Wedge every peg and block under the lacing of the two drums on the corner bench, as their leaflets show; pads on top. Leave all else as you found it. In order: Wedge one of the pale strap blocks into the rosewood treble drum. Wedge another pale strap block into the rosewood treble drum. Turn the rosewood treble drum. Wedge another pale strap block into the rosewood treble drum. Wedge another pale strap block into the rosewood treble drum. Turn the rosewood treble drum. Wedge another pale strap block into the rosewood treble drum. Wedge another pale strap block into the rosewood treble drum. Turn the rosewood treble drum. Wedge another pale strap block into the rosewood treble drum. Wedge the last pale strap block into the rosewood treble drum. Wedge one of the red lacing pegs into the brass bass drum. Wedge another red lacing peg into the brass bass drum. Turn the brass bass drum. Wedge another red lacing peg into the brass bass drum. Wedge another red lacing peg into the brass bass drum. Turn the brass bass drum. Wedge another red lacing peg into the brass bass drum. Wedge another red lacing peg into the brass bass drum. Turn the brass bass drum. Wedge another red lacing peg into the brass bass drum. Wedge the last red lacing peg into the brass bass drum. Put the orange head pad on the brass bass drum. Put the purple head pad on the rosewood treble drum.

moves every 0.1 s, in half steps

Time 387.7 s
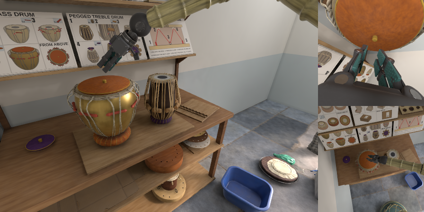C527 R443541431429570507483493402030e599462419

R550494531459530508506
R551502536454532509500
R553502535454534509500
R554500533456534509500
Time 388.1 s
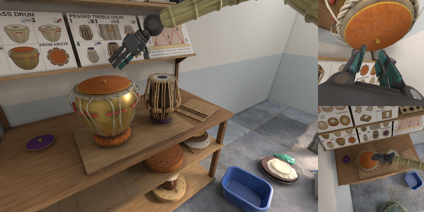C527 R454540439426567502462461416036e612464425

R553500530457534507500
R552502532457536507500
R549500533458536510500
R549500533458536510500
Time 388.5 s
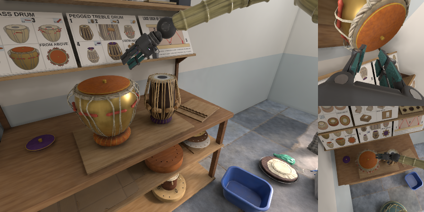C527 R466540446422562502447435446036e624465428

R552500532459536508500
R552500532459538508500
R550500531459538508500
R550500531460538509500
